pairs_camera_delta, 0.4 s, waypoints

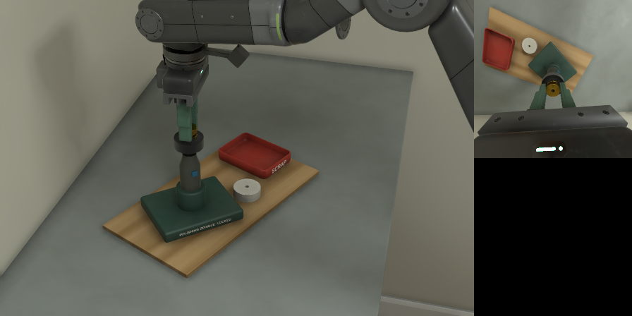R -80 -50 1224, -1 83 56, -20 55 -81, 26. Camera 828, 0 -83 -56

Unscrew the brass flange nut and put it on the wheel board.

position x=+0 y=+0 z=+0 rotation rx=+0.1 ry=-46.9 rz=-31.5 grip=-26
